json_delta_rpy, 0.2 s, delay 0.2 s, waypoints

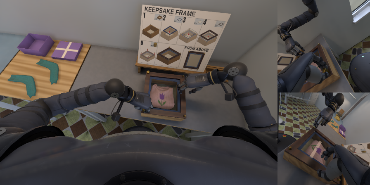R 361 -257 919, 1 5 -100, 13 99 5, 37, tips 15 21 124, 24 73 125, 7 72 125, -10 40 66, -21 39 60. L 264 -24 907, 0 -6 -100, 14 99 -5, 7, tips 15 -36 124, 24 -58 125, 6 -59 125, -10 -43 56, -22 -42 50. Base. Head 0 66. Camera 110 0 1467, 41 0 -91, 0 -100 0

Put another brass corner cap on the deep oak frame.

{"right": {"position": {"x": -0.1, "y": 0.0, "z": -0.9}, "grip": 0.39, "thumb": {"thumb_x": 0.2, "thumb_y": 0.7, "thumb_z": 0.0}, "index": {"index_x": 0.0, "index_y": 0.5, "index_z": 0.0}, "middle": {"middle_x": 0.0, "middle_y": 0.3, "middle_z": 0.0}, "ring": {"ring_x": -0.1, "ring_y": -0.3, "ring_z": -0.3}, "little": {"little_x": 0.2, "little_y": 0.0, "little_z": -0.1}}, "left": {"position": {"x": -0.8, "y": -0.2, "z": -2.2}, "rotation": {"roll": 0.2, "pitch": 0.0, "yaw": 0.0}, "grip": 0.00, "thumb": {"thumb_x": 0.2, "thumb_y": -12.2, "thumb_z": -4.0}, "index": {"index_x": -1.4, "index_y": 6.5, "index_z": -2.3}, "middle": {"middle_x": -0.3, "middle_y": 6.3, "middle_z": -2.8}, "ring": {"ring_x": -0.1, "ring_y": -0.2, "ring_z": -0.3}, "little": {"little_x": 0.4, "little_y": 0.0, "little_z": 0.0}}, "head": {"pan": 0.1, "tilt": 0.0}}
